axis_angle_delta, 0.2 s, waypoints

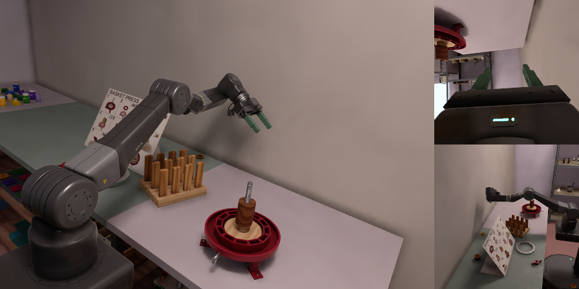R 802 -104 270, -8 -82 -56, 100 -9 0, 70. Base. Camera -241 -616 643, 77 52 -38, 60 -80 11

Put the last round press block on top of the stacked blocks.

position: 0.0 0.4 0.1; rotation: -0.96 -0.12 0.26 0.2
base: -0.7 4.4 0.0
